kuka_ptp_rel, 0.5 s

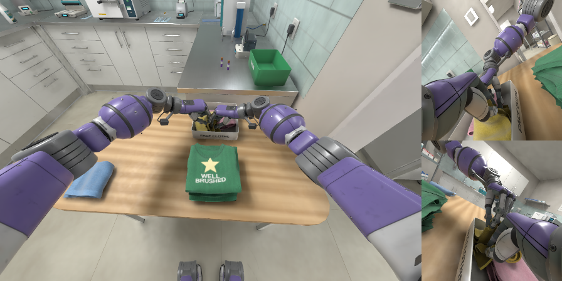R joints 78 17 -50 44 112 -57 -78, 622 -15 841, 6 46 -89, 30 84 46, 0, tips 16 36 123, 17 54 124, 7 45 63, -10 43 56. L joints 84 28 -66 62 121 -48 -73, 606 17 881, 11 -42 -90, -23 87 -44, 0, tips 15 -39 123, 16 -56 125, 7 -45 62, -10 -43 56. Torso joints 435. Base. Head 0 52. Camera 160 0 1311, 62 0 -78, 0 -100 0

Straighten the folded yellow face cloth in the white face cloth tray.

R: PTP_REL {A1 0.05, A2 0.85, A3 -0.01, A4 1.59, A5 -0.28, A6 -0.02, A7 1.25}
R: SET_thumb({thumb_x 0.0, thumb_y 1.2, thumb_z -0.6})
